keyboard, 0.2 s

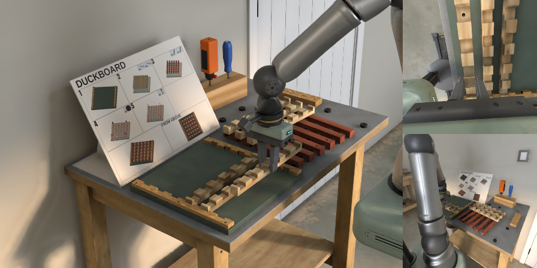R 137 821 1400, 0 100 0, -77 0 64, 21. Base. Camera 897, -2 46 89, 100 4 0

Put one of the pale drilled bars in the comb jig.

> a4 f1 s4 x21
